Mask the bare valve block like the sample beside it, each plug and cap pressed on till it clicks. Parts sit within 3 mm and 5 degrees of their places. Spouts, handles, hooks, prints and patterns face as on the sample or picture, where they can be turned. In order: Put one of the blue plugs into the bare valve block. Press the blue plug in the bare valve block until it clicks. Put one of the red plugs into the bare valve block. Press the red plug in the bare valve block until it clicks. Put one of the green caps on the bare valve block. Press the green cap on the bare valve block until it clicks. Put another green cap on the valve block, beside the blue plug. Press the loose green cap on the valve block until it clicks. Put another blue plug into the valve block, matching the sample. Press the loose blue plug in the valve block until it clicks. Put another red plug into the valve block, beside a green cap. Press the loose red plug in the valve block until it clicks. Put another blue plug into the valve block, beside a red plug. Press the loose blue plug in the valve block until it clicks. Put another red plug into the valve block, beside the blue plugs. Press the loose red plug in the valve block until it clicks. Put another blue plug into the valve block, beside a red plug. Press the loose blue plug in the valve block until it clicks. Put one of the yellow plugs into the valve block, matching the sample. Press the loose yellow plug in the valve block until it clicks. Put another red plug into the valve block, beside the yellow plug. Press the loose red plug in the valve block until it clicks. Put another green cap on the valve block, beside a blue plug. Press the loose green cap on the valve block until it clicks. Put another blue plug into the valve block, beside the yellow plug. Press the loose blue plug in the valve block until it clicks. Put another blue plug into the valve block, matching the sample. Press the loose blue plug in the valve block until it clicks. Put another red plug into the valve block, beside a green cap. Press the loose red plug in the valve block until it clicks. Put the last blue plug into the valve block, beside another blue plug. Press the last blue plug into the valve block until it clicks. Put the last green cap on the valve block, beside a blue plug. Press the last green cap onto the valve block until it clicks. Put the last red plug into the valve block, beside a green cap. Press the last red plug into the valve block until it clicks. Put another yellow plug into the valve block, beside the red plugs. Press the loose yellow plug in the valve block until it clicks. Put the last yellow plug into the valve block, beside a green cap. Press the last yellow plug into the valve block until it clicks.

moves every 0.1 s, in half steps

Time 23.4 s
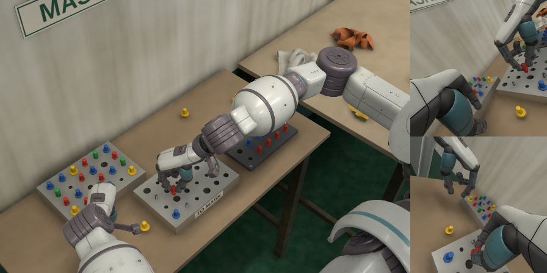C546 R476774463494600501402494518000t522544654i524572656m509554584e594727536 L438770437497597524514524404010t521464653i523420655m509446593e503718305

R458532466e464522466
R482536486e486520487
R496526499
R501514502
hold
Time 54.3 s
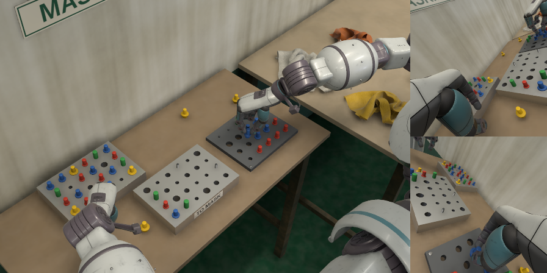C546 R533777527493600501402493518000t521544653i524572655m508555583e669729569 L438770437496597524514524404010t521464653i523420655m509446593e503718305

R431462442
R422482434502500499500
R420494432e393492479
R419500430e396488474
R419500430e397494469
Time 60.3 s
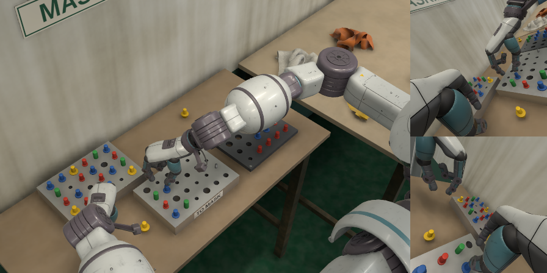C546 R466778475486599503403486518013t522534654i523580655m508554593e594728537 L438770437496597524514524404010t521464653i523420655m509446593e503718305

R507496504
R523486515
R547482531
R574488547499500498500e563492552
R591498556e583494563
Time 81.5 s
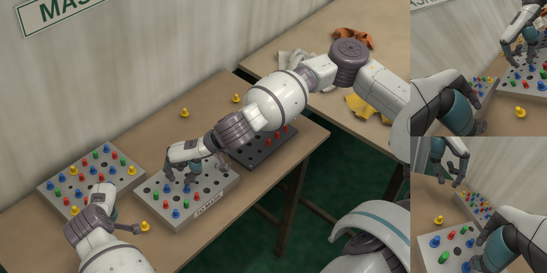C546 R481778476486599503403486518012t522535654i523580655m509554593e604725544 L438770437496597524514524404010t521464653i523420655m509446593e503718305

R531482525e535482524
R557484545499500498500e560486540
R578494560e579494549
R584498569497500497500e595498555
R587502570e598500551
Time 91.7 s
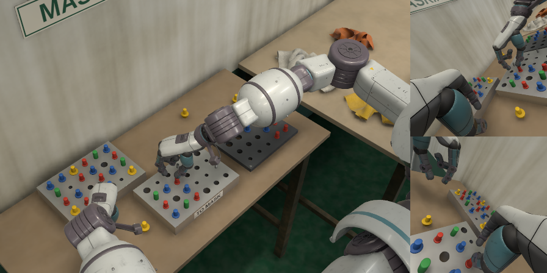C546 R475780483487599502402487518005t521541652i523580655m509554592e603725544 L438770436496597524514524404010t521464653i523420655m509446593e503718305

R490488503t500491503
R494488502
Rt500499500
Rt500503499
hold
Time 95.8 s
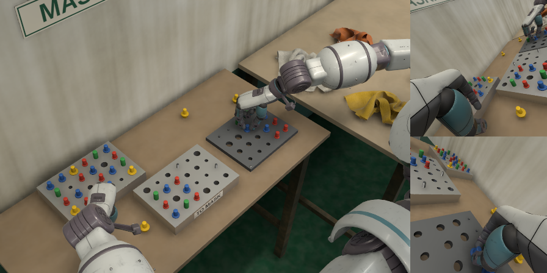C546 R535792546493600501402493518000t521543654i524572655m509554591e676732569 L438770437497597524514524404010t521464653i523420655m509446593e503718305

Rt501508498i501493498
R500496500m500500496
R500492500
R500486500m500500496
R500478500e500482500
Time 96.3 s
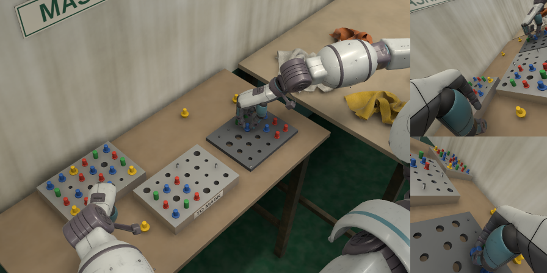C546 R535790546493600501402493518000t521544654i524572655m509554585e676731569 L438770437497597524514524404010t521464653i523420655m509446593e503718305

R500468500
R500456500
R491444490
R473434476e466466497
R449440456e436462494
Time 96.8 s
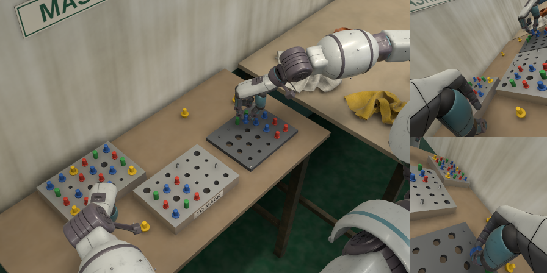C546 R532777543493600501402493518000t521544654i524572655m509554584e674725569 L438770437496597524514524404010t521464653i523420655m509446593e503718305

R428460438m500501499e413472492
R415480427e397482488
R411496422e392486483
R411496422e391488477
R415502421e394496474
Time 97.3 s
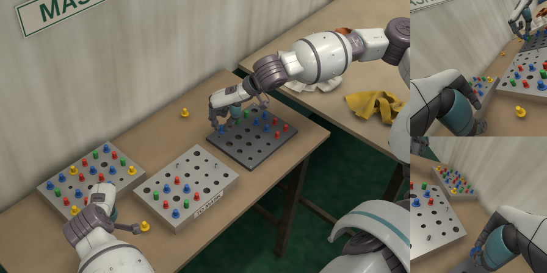C546 R510773524494600501402494518000t521544654i524572655m509555583e649719565 L438770437497597524514524404010t521464653i523420655m509446593e503718305

R411498422e397496469
R411500422e397492463
R411500422e396496457
R413502422e398496452
R413500422
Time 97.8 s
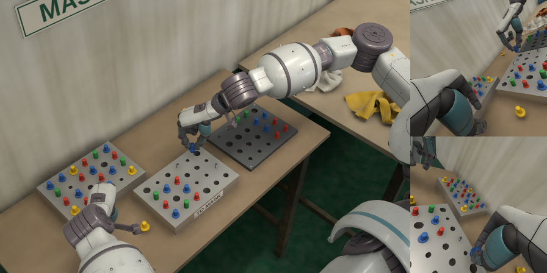C546 R487773504494600501402494518000t521544654i524572655m509555583e621718555 L438770437497597524514524404010t521464653i523420655m509446593e503718305

R414498424
R424510431e415504446
R436522445
R457532464
R481536484
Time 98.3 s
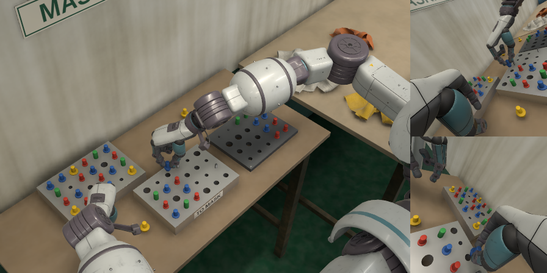C546 R471778489494600501402494518000t521544654i524572655m509555583e602720542 L438770436497597524514524404010t521464653i523420655m509446593e503718305

R498528499
hold
hold
R499500498
hold
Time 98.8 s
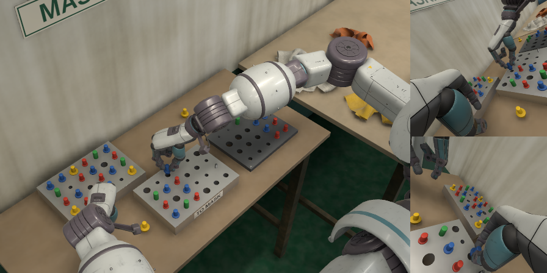C546 R471780489493600501402493518000t521544654i524572655m509555583e601722542 L438770437497597524514524404010t521464653i523420655m509446593e503718305

hold
R501506502
R501512502
R501516502
R501516502
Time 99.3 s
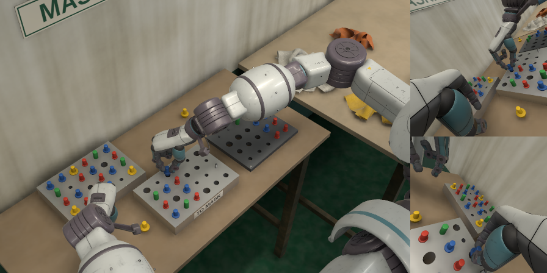C546 R471783490493600501402493518000t521544654i524572655m509555583e601724542 L438770437497597524514524404010t521464653i523420655m509446593e503718305

R500516500
R500514500
R500510500
Re500494500
hold
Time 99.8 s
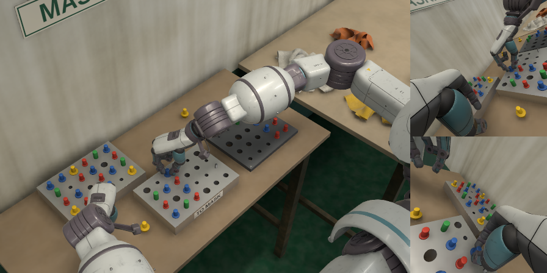C546 R471785490493600501402493518000t522544654i524572655m509555583e601725542 L438770437497597524514524404010t521464653i523420655m509446593e503718305

hold
hold
hold
Rt500504499i500496499
Rt500499500i500499500
Ri500501500
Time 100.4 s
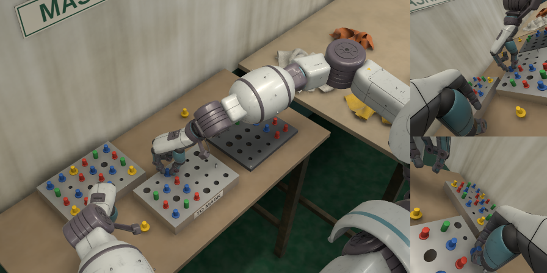C546 R471785490493600501402493518000t521543654i524573656m509555583e601725542 L438770437497597524514524404010t521464653i523420655m509446593e503718305

Rt500499500
Ri500501500
Rt500499500i500502500
Rt500495500i499505500m500500501
Rt500493499i499507499m500500503
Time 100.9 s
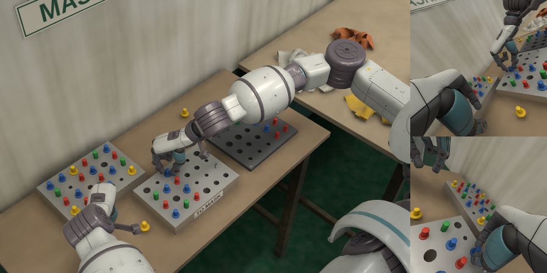C546 R471785490493600501402493518004t521541654i524575655m509555583e601725542 L438770437497597524514524404010t521464653i523420655m509446593e503718305

Rt500495499i499505499m500501504
Rm500501504
Rm500500503
Rm499500503
R500486500501500502500
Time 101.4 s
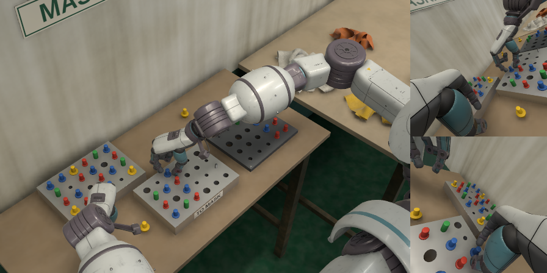C546 R471785490493600501402493518012t521536653i523580655m509556589e601725542 L438770437497597524514524404010t521464653i523420655m509446593e503718305

R498462501502500506500m500500502
R488456501503500510500m500500502
R474472503503500510500
R472500503500500508500m500499502
R482518503
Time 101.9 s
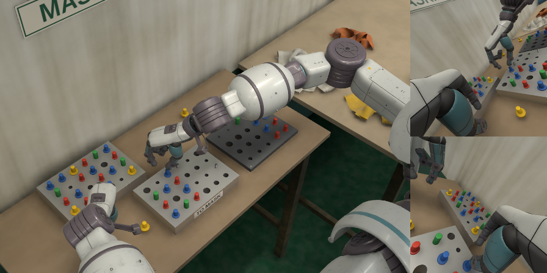C546 R466779490486599502403486518011t521536653i523580655m509555592e601723542 L438770437497597524514524404010t521464653i523420655m509446593e503718305

R496530501e498508499
R504536501e498512501
R502540501t500500501
hold
R493522504t500495502
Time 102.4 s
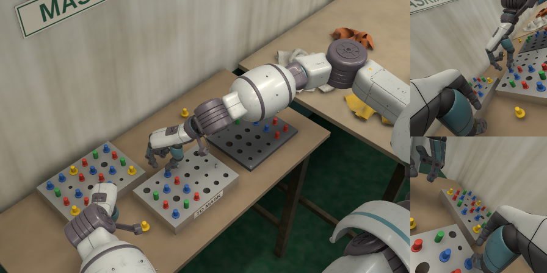C546 R468780490486599501402486518007t522541652i523580655m509555592e601724542 L438770436496597524514524404010t521464653i523420655m509446593e503718305

R489500505502502499500t500494502
R488488503t499494502
R494488502t499495502
Rt500499500
Rt500502499
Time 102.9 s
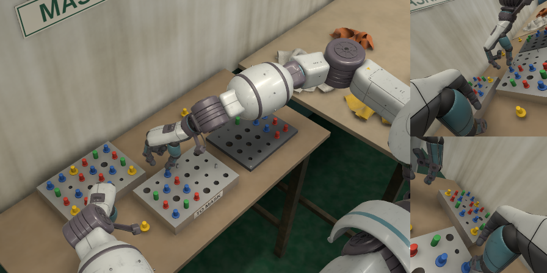C546 R466778491487599502403486518013t521534654i523580655m509555592e600723542 L438770437497597524514524404010t521464653i523420655m509446593e503718305

hold
R501496510
R503488528e515490510
R511484557e528486520
R519488586499500498500
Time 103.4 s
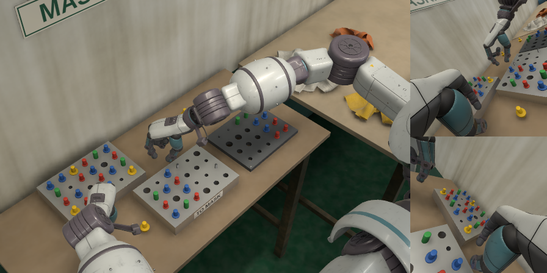C546 R467776498487599503403486518011t521536653i523580655m509555592e603722544 L438770436497597524514524404010t521464653i523420655m509446593e503718305

R522496606499500496500
R521504612
R519502611499500496500e547504531
R521502610e540504527
R521498610499500498500e540506525
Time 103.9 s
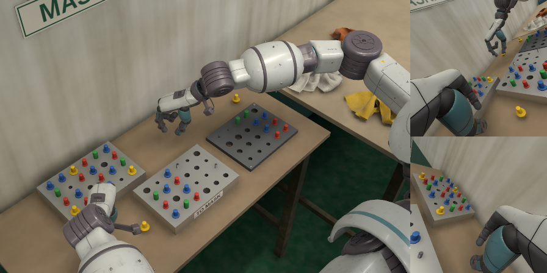C546 R473776527490599502402489518011t521536653i523580655m509555592e615723552 L438770437497597524514524404010t521464653i523420655m509446593e503718305

R523500610499500498500e535508522
R520500608499500496500
R520500608
R518504601499500498500
R518508592499500498500
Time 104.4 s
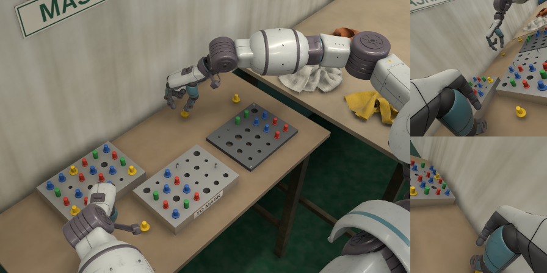C546 R479776554492600501402492518011t521536653i523580655m509555592e623727556 L438770437497597524514524404010t521464653i523420655m509446593e503718305

R514516575e514512507
R511526559501500498500
R508528537
R503528518
R500520506500500500500
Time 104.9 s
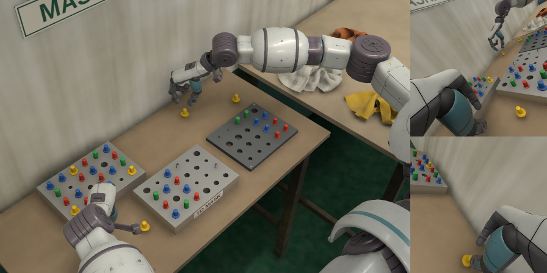C546 R481782565493600501402493518011t521536653i523580655m509555592e624731557 L438770437497597524514524404010t521464653i523420655m509446593e503718305

hold
R500502500
hold
hold
R502516501
R504532501
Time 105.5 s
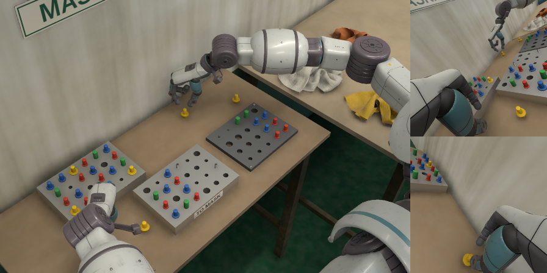C546 R481784565493600501402493518011t521536653i523580655m509555592e625732558 L438770437497597524514524404010t521464653i523420655m509446593e503718305

R502542501
R500536500e500512500
R500528500
R499518498
hold
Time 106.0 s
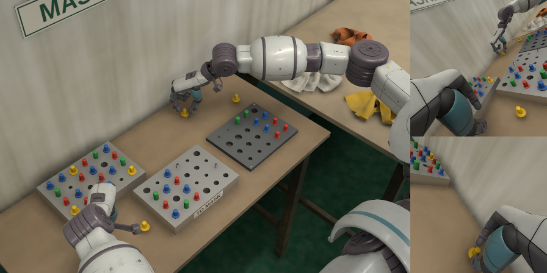C546 R481792566493600501402493518011t521536653i523580655m509555592e625736558 L438770437497597524514524404010t521464653i523420655m509446593e503718305

R500504500
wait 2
Rt500501500
Rt500504500i500496500
hold
Rt500504500
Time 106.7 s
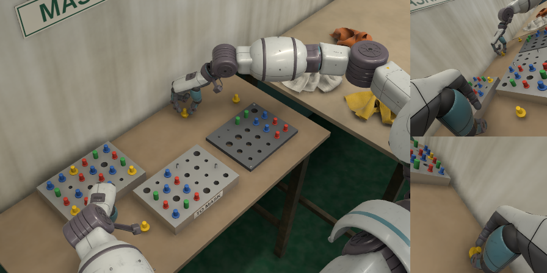C546 R481793566493600501402493518006t522540653i523577655m509555592e625736558 L438770437497597524514524404010t521464653i523420655m509446593e503718305

Rt500504500i501496500
hold
Rt500504500i501496500
Rt500504500i500496500
Rt499500500i499500500
Rt500503499i500497499m500500498
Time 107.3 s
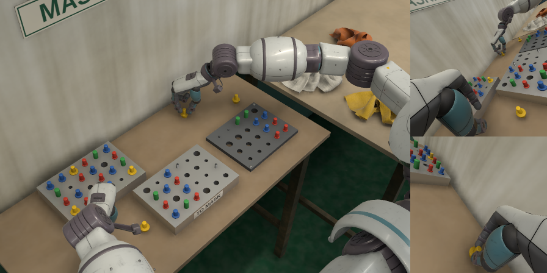C546 R481792566493600501402493518001t521543654i524574655m509555592e625736558 L438770437497597524514524404010t521464653i523420655m509446593e503718305

Rm500499496
Rt501505499i501495499
Rm500500496
R500492500m500500496
R500482500m500500496
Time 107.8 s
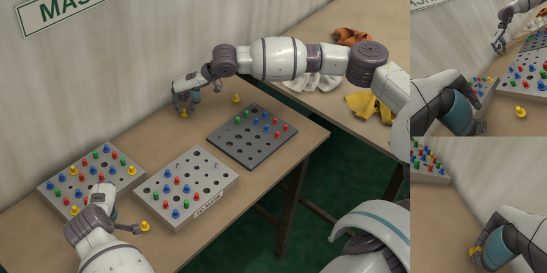C546 R481792566493600501402493518000t521544653i524573655m509554587e625736558 L438770437497597524514524404010t521464653i523420655m509446593e503718305

R500466500m500500496
R501452496
R505436480e507462502
R510428460e511454503
R515436432e516456504
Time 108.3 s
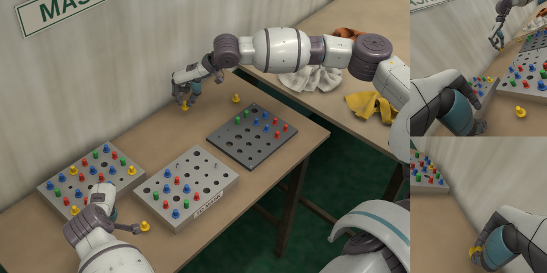C546 R482779562493600501402493518000t521544653i524573655m509554583e626729558 L438770437497597524514524404010t521464653i523420655m509446593e503718305

R519454408e518460504
R524478394
R525490392
R525502390e502486499
R524500388e497482497
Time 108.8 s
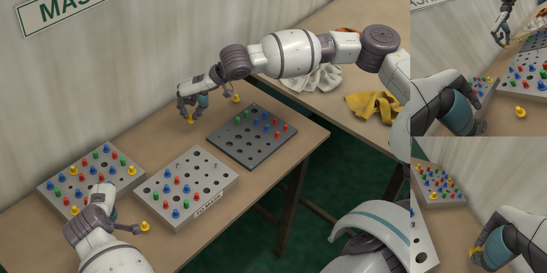C546 R488773536493600501402492518000t521544653i524573655m509554583e629722559 L438770437497597524514524404010t521464653i523420655m509446593e503718305

R524500388e495482495
R524498388e485484491
R525500390e480484489
R525500390e478484487
R525498390
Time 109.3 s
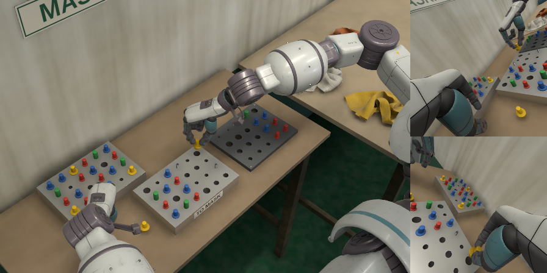C546 R494773507493600501402492518000t521544653i524573655m509554583e626717557 L438770437497597524514524404010t521464653i523420655m509446593e503718305

R524502388
R523500392e461486477
R522504397e461486477
R518512412e463494479
R515526432
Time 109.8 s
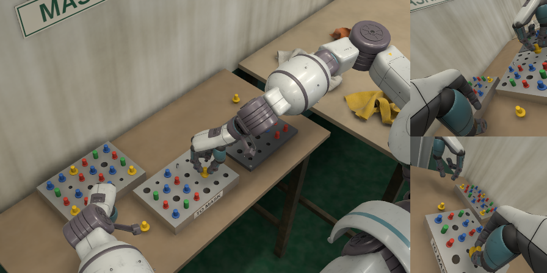C546 R500774480493600501402493518000t521544653i524573655m509554583e617715552 L438771436497597524514524404010t521464653i523420655m509446593e503719305

R507528463500500500500
R505534486
R500520500
R501508502
hold
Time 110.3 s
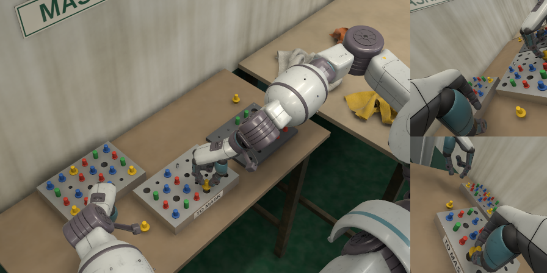C546 R501780475493600501402493518000t521544653i524573655m509554583e614718551 L438770437497597524514524404010t521464653i523420655m509446593e503718305

hold
R500508500
R500516500
R502520499
R502516499
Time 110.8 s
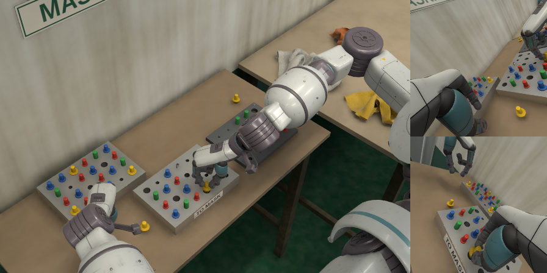C546 R501782475493600501402493518000t521544653i524573655m509554583e614720551 L438770437497597524514524404010t521464653i523420655m509446593e503718305

R500514500
R499514498e498502499
hold
R500502500
hold
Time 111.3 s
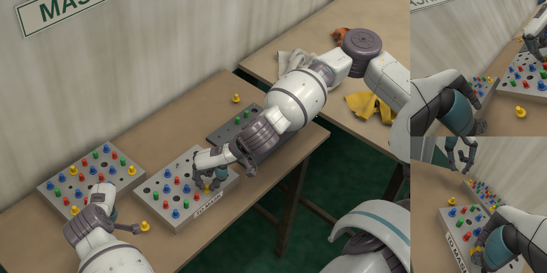C546 R501785475493600501402493518000t521544653i524573655m509554583e614721551 L438770437497597524514524404010t521464653i523420655m509446593e503718305

hold
Ri500497499
Rt500501500i500499500
Rt500499500i500501500
hold
